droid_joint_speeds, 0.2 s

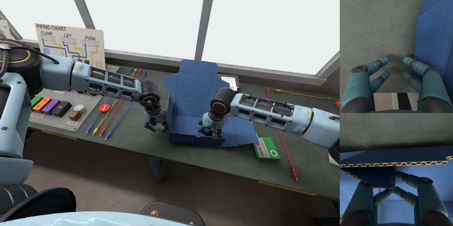R joints 80 31 -98 95 76 -74 -27, 481 -90 32, 8 2 -100, -6 100 2, 0, tips 17 -14 131, 19 2 124, -19 0 122, -19 -9 128. L joints 104 36 -126 107 -89 54 -19, 451 130 45, 7 -9 -99, 5 -99 9, 27, tips 18 22 131, 19 -22 130, -19 -22 130, -19 22 130. Torso joints 665. Base. Head 11 52. Camera 126 16 579, 61 12 -78, 20 -98 0

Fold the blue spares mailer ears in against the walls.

[0.00, 0.00, 0.00, 0.00, 0.00, 0.00, -0.01, 1.00, 0.000, 0.000, 0.000, 0.000, 0.000, 0.000, 0.000, 0.000, 0.000, 0.000, 0.000, 0.000, -0.01, -0.01, 0.00, -0.01, 0.00, 0.00, 0.00, 0.51, 0.000, 0.031, 0.000, 0.000, 0.000, 0.000, 0.000, 0.000, 0.000, 0.000, 0.000, 0.000, 0.000, 0.000, 0.000, 0.00, 0.00, 0.00]
